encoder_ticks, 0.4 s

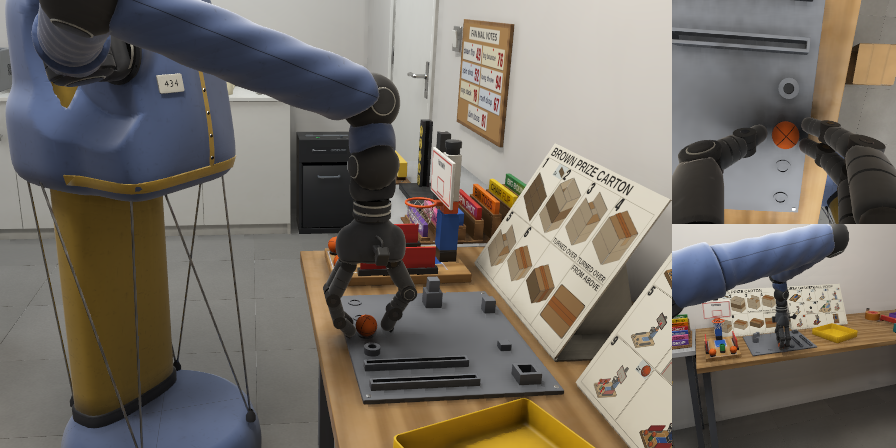R joints 108 39 -123 97 -67 11 -72, 805 -296 28, 0 0 -100, -79 -62 0, 43, tips 0 -34 176, 15 32 178, -15 32 178. Torso joints 607. Base. Camera 1294 -1224 534, -49 82 -31, 86 52 2
3276,2495,646,3149,1286,2174,1225,43,0,-34,176,15,32,178,-15,32,178,607,0,0,2048

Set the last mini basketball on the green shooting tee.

3276,2495,646,3149,1286,2174,1225,12,0,-12,171,15,14,174,-15,13,174,607,0,0,2048
